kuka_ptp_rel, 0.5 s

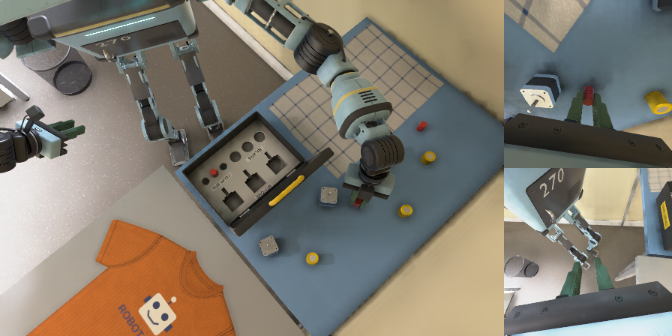R joints 116 63 -82 121 -46 85 -77, 332 -189 985, -49 49 -72, 70 71 1, 25. L joints 94 41 -47 45 69 -80 -38, 678 463 829, 26 -17 -95, 55 83 0, 17. Torso joints 380. Base. Camera 859 197 1829, -33 2 -94, 26 96 -7

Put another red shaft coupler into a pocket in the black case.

R: PTP_REL {A1 0.00, A2 -0.06, A3 -0.01, A4 -0.05, A5 -0.01, A6 0.01, A7 0.01}
L: PTP_REL {A1 2.81, A2 0.85, A3 0.58, A4 2.04, A5 -0.34, A6 -4.06, A7 1.55}
L: GRIP(0.0)
